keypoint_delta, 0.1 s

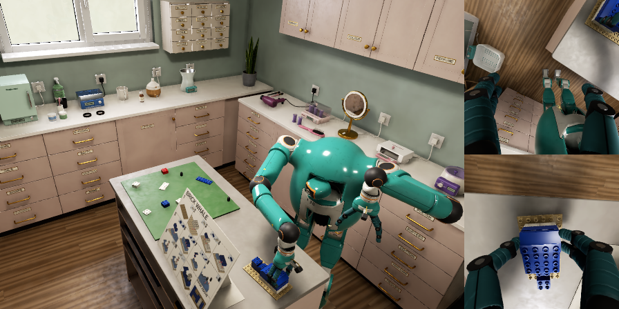R 238 1041 865, -1 100 0, -77 0 -64, 57, tips 0 -40 145, 12 34 146, -12 35 146. L 512 839 930, 0 100 0, -89 0 46, 126, tips 0 75 145, 12 -74 147, -12 -74 147. Base. Camera 1105, 3 50 86, 100 -5 0

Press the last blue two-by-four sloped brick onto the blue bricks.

R500513500488499493511500512t500525494i500479495m500479495 L500500500 B500500500
